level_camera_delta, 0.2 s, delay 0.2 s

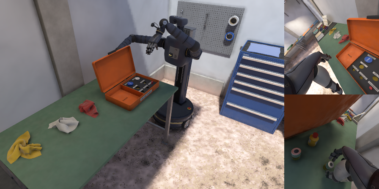R -256 956 1756, 7 100 -3, -42 0 -91, 38, tips 15 20 125, 24 73 125, 6 74 126, -10 40 66, -22 39 60. L 86 586 1439, 0 100 0, 71 0 70, 96, tips 15 12 123, 21 -106 124, 4 -106 125, -13 -107 122, -28 -104 102. Base. Camera 1803, 0 58 82, 100 -1 0

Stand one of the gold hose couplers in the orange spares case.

R500500500500500500482t500509500i500491500m500489499r500500500l501500500 L500500500 B500500500
